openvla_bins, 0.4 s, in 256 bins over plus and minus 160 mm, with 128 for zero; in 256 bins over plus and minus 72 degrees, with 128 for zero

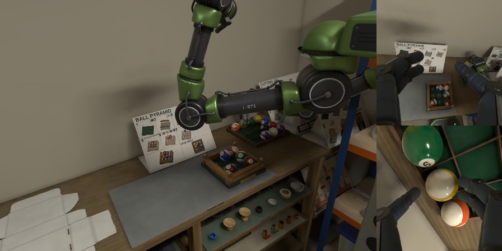R 365 -32 1594, 4 80 60, 19 59 -79, 58, tips 0 -38 146, 12 37 147, -12 37 147. L 78 -335 859, -23 15 96, 91 -33 26, 47, tips 0 33 145, 12 -32 147, -12 -32 146. Base. Camera 741, -8 -90 -43

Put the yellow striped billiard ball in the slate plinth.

128 132 130 128 128 128 118 128 128 128 128 128 128 128 128 128 128 128 128 128 128 128 96 128 128 128 128 128 128 128 128 128 128 128 128
